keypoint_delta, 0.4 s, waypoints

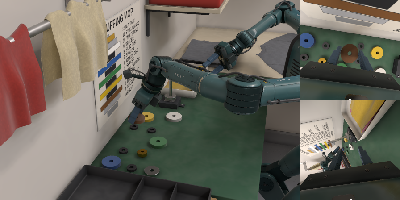R 230 587 1451, -76 46 -45, 40 89 24, 50. L -54 614 1124, -40 90 17, 38 0 93, 53. Base. Camera 700, -1 44 90, 100 1 0

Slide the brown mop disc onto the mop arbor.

R500500500 L575420612517500505499500525 B500500500
